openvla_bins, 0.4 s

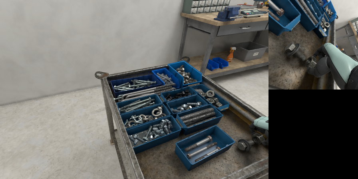R 544 209 643, 24 74 63, -33 -55 77, 23, tips 16 18 124, 15 68 125, 6 45 63, -10 42 56, -22 41 51. Camera 589, -1 -81 -59

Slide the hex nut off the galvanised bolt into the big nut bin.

122 97 121 128 128 128 21 128 128 128 128 128 128 128 128 128 128 128 128 128 128 128
